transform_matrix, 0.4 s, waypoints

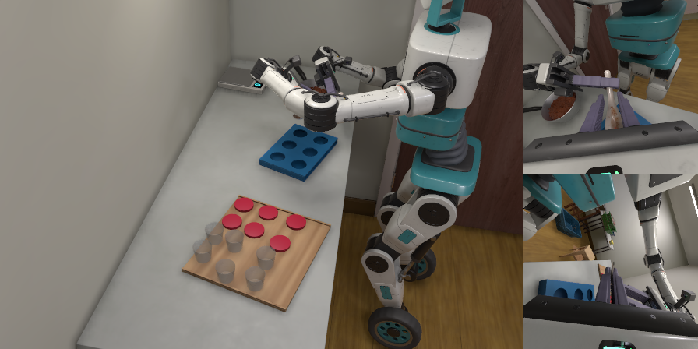R 347 75 176, -45 89 -13, 33 30 89, 3. L 390 95 179, -55 -59 -60, -66 74 -12, 32. Base. Camera -3 1566 1091, 29 -72 -63, -92 -38 1
right matrix: -0.831 0.334 -0.445 0.347 -0.355 0.297 0.886 0.075 0.428 0.895 -0.128 0.176; gripper: 0.003
left matrix: -0.513 -0.660 -0.549 0.390 -0.328 0.742 -0.585 0.095 0.793 -0.120 -0.597 0.179; gripper: 0.032
base: 0.000 0.000 0.000

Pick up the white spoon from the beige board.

right matrix: -0.831 0.334 -0.444 0.347 -0.355 0.295 0.887 0.075 0.428 0.895 -0.127 0.176; gripper: 0.000
left matrix: -0.513 -0.660 -0.549 0.424 -0.328 0.742 -0.585 0.131 0.793 -0.120 -0.597 0.217
